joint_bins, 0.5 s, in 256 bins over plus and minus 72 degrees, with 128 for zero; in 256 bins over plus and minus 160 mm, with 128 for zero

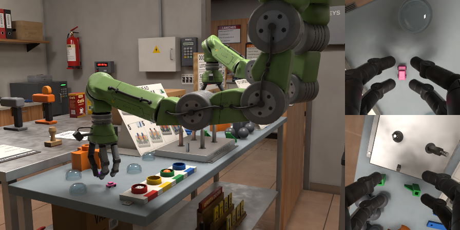R joints 29 8 88 21 111 158 63, 500 -425 1046, 0 0 -100, 94 34 0, 53, tips 18 -35 147, 18 35 147, -18 35 146, -18 -35 146. L joints 4 7 61 37 130 135 -76, 575 234 912, 0 0 -100, 93 -37 0, 19, tips 19 18 146, 18 -18 147, -18 -17 147, -18 18 147. Torso joints 722. Base. Camera -114 1048 1241, 48 -86 -15, -88 -48 -2

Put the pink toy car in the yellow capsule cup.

128 128 128 128 128 128 128 109 128 128 128 128 128 128 128 128 128 128 128 128 128 128 121 130 133 121 134 11 128 122 128 128 135 128 128 135 128 128 122 128 128 128 128 128
